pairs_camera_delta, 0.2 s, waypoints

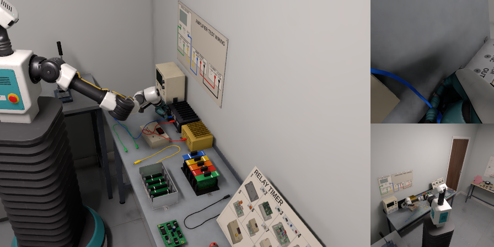R -103 -24 2061, 62 70 35, -36 -14 92, 0, tips 19 38 104, 19 51 106, 6 43 69, -10 41 61, -21 40 55. Base. Camera 1207, 3 -81 -58

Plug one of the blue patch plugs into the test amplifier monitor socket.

position x=+10 y=-3 z=+0 rotation rx=-0.2 ry=+0.1 rz=-0.5 thumb thumb_x=+0 thumb_y=+10 thumb_z=-4 index index_x=+2 index_y=-10 index_z=-4 middle middle_x=+0 middle_y=+0 middle_z=-1 ring ring_x=+0 ring_y=+0 ring_z=+0 little little_x=+1 little_y=+0 little_z=+0 | base forward=+0 left=+0 turn_left=+0.0
